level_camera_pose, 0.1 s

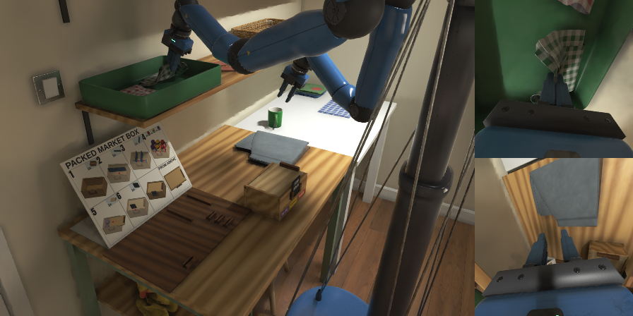R 196 519 1468, -35 91 20, 79 40 -47, 30. L -233 359 1321, -33 92 20, -79 -38 48, 6. Base. Camera 815, 0 48 88, 100 0 0
R549630617465591520579540453030 L442590580467592520421462548006 B500500500

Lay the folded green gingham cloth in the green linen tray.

R549630617465592520579540453030 L443591580470594518420465548006
